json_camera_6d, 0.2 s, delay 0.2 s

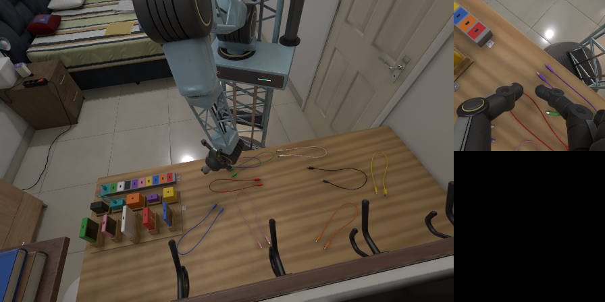R -71 59 1022, -30 23 93, 67 -64 37, 18, tips 0 -22 175, 30 125 157, 0 20 178, -30 122 159. Camera 1016, -4 -58 -81
{"arm": {"position": [-0.071, 0.059, 1.022], "rotation": [-0.679, -0.734, -0.038, 0.671, -0.640, 0.373], "gripper": 0.018, "thumb": [0.000, -0.022, 0.175], "index": [0.030, 0.125, 0.157], "middle": [0.000, 0.020, 0.178], "ring": [-0.030, 0.122, 0.159]}}

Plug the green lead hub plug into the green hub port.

{"arm": {"position": [-0.055, 0.057, 1.028], "rotation": [-0.748, -0.654, -0.119, 0.554, -0.712, 0.430], "gripper": 0.018, "thumb": [0.000, -0.022, 0.175], "index": [0.030, 0.125, 0.156], "middle": [0.000, 0.020, 0.178], "ring": [-0.030, 0.126, 0.156]}}
